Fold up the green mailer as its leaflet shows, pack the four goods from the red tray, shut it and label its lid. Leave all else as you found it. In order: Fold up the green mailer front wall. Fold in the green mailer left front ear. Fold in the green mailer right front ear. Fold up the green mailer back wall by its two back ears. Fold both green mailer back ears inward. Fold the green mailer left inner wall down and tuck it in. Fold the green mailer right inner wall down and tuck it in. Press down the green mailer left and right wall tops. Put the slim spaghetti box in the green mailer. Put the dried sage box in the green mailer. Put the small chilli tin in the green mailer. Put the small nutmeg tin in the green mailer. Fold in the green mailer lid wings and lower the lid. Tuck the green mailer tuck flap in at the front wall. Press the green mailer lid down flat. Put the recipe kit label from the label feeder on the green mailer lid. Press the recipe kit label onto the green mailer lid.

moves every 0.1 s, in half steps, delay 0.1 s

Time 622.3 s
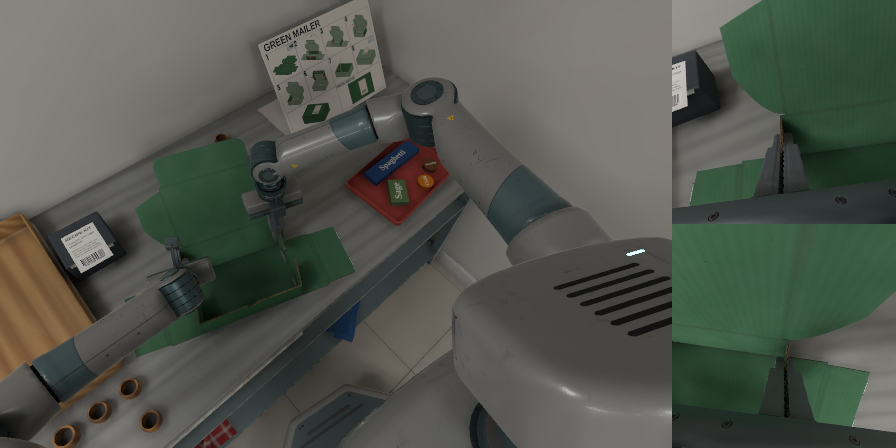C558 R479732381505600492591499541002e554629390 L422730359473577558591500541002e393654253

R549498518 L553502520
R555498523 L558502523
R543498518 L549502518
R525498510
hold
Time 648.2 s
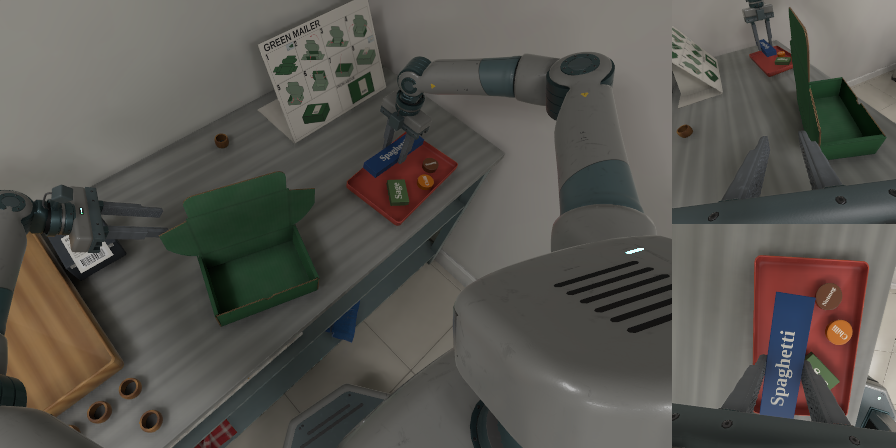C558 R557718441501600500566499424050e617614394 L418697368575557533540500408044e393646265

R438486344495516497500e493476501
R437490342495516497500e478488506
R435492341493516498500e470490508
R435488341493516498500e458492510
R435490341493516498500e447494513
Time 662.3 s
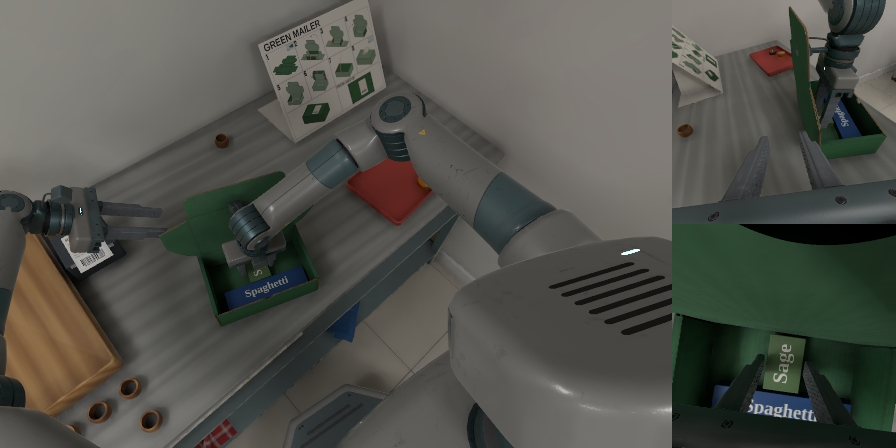C558 R467736361493598516592500540059e541632384 L418697368575557533540500408044e393646265

R585384502
R621428521
R647466538
R659490546
R662498546
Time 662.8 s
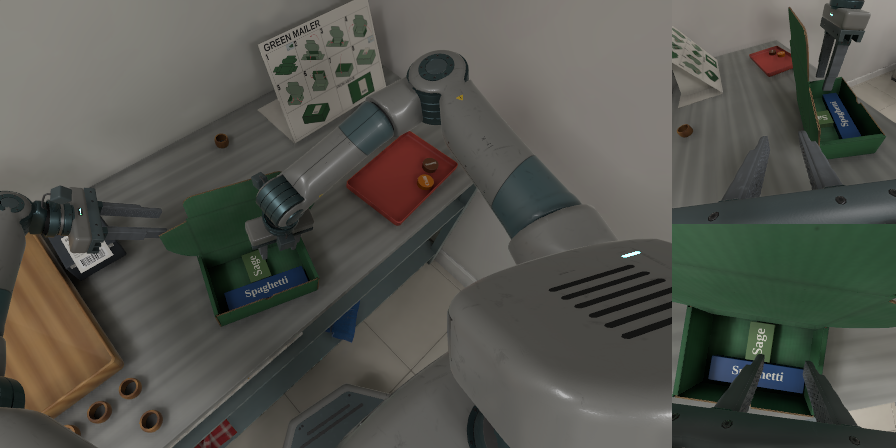C558 R484713362493598516592500540059e557616393 L418697368575557533540500408044e393646265

R662500546e662488522
R660498547e666482512
R659498551
R649500565
R635502586
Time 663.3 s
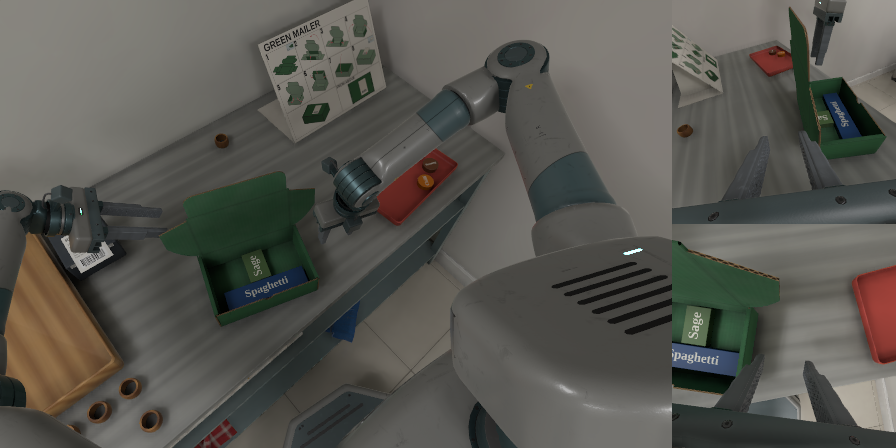C558 R515713372492598516592501540059e593613398 L418697368575557533540500408044e393646265

R619502609501500499500e648484470
R603502625e621484467
R595504633e602484468
R590504637
R596508634
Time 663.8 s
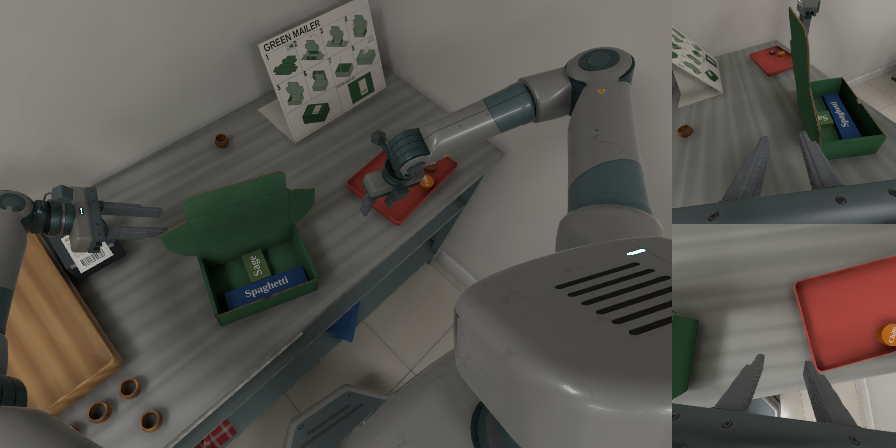C558 R543714396493598516592501540059e624610392 L418697368575557533540500408044e393646265

R603516625
R616526611
R626538596e563516468
R632544588e557520468
R634548581e553530466
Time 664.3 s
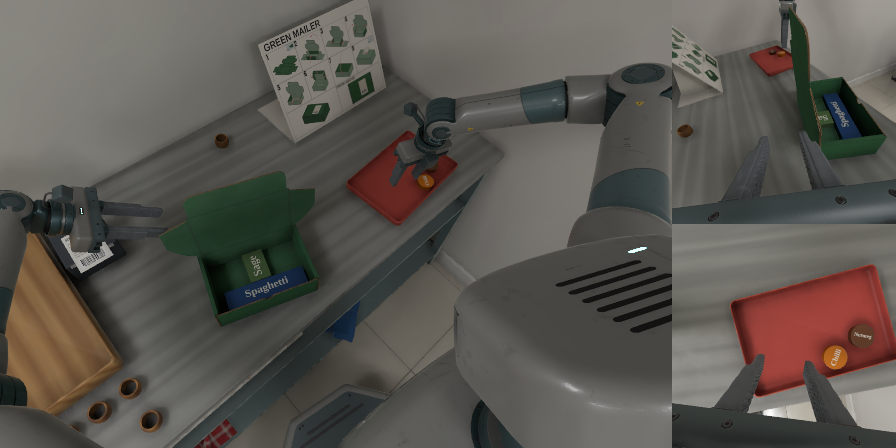C558 R565718422492599515592501540059e641612384 L418697368575557533540500408044e394646265

R612540566e541528474
R570522539e521520484
hold
hold
hold
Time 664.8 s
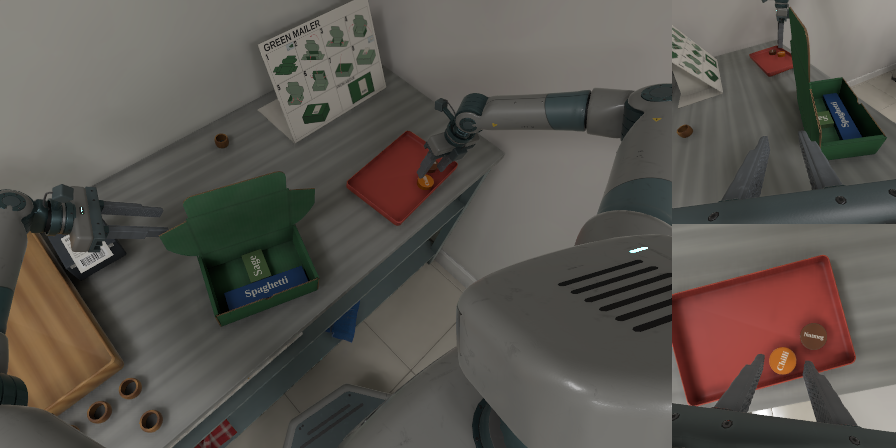C558 R585725434492599515592501540059e650616379 L418697368575557533540500408044e394646265

hold
hold
hold
R497496497
R496496496
hold
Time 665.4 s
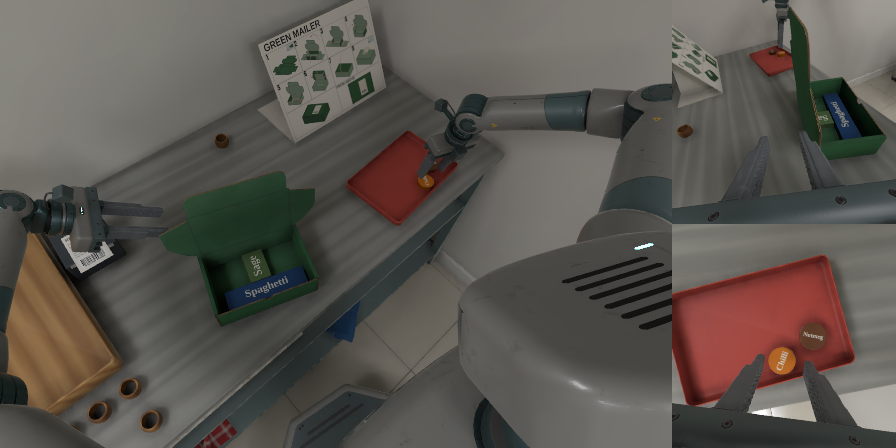C558 R585726434493598516592501540059e649616379 L418697368575557533540500408044e394646265

hold
hold
hold
R500518494501490499503
R502538493501482499500
R502550493
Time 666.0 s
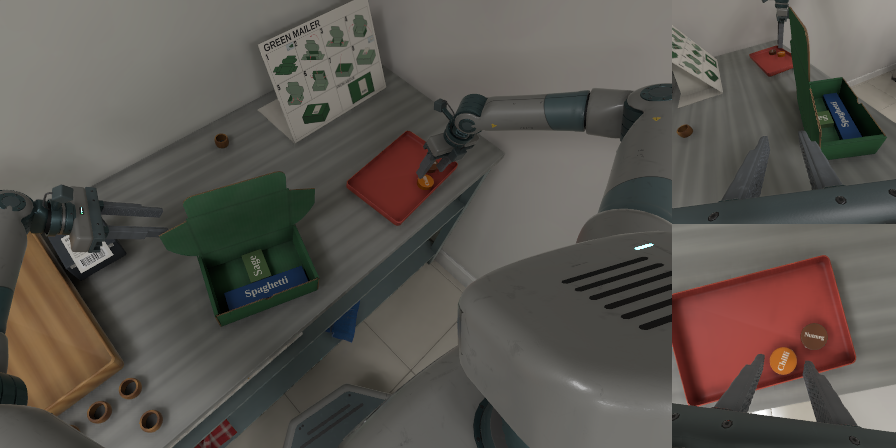C558 R585726434493598516592500540059e649616379 L418697368575557533540500408044e394646265

R502548496500490500500
R500544497
R500540497
R500528497
hold
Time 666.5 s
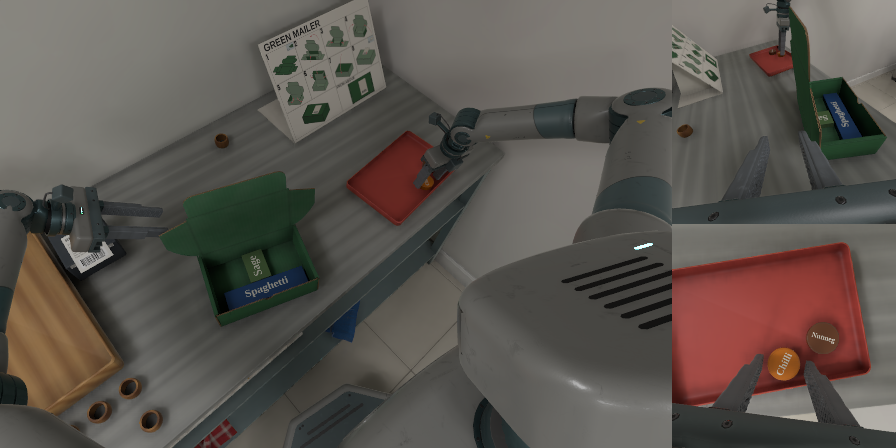C558 R585737434492598515588500548062e646620381 L418697368575557533540500408044e394646265

hold
hold
hold
R500496497500500500497
hold
R499496499500500500497
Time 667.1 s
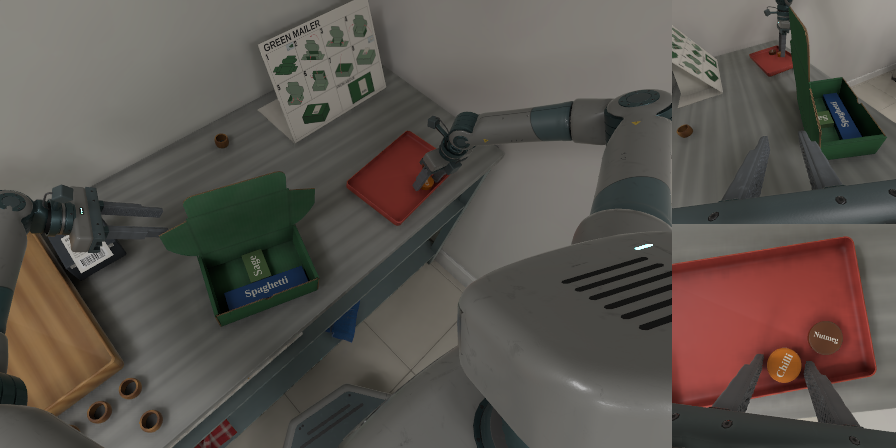C558 R585738434492598515588500548059e646621381 L418697368575557533540500408044e394646265

hold
R499498499500502500497
hold
R500498497500500500497
hold
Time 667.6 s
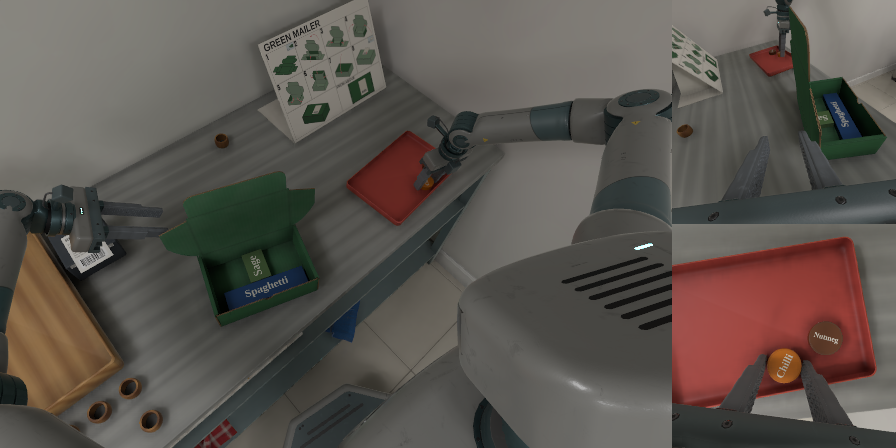C558 R585738434492599515588500547053e645621381 L418697368575557533540500408044e394646265

R500498497500500500497
hold
R500498497500500500497
hold
R500468497
R499414496
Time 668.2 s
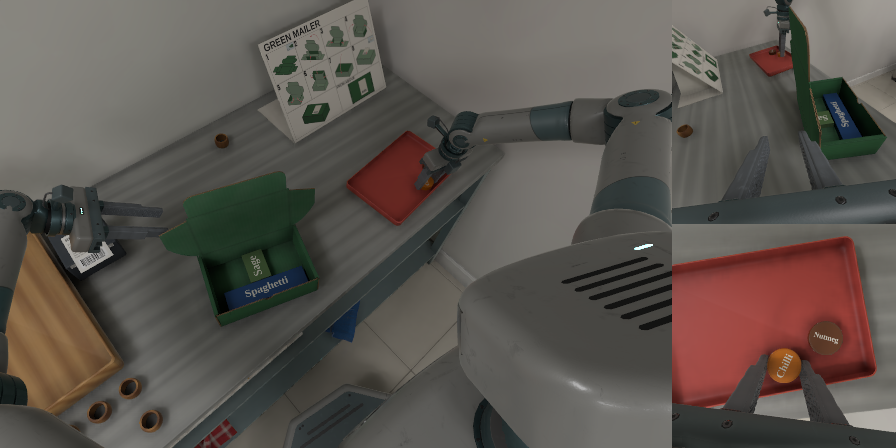C558 R585738434492599515588500548048e645621381 L418697368575557533540500408044e394646265

R481376479e531456483
R453374451501502501500e523456487
R424406418e503466500
R403446394499504501500
R389472382499504501500
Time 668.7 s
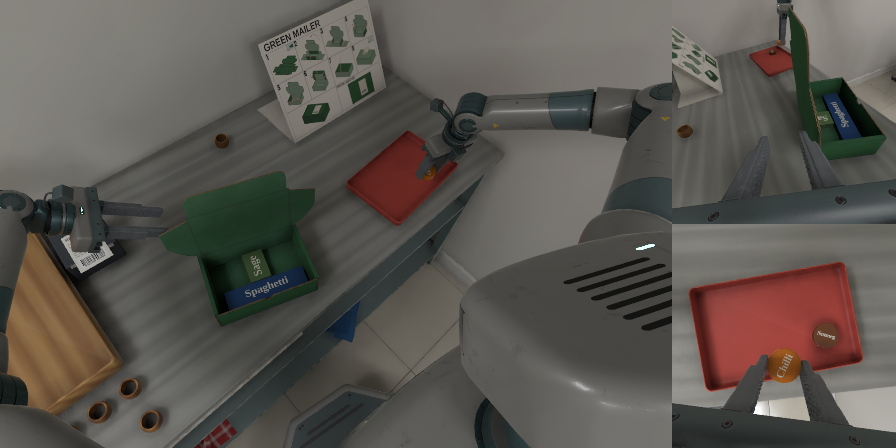C558 R581720429491598516588500547048e651614378 L418697368575557533540500408044e394646265

R384486376
R382490374497504503500e425504545
R384490373e412506549
R384488373498504504500e399510550
R384488373e382510551
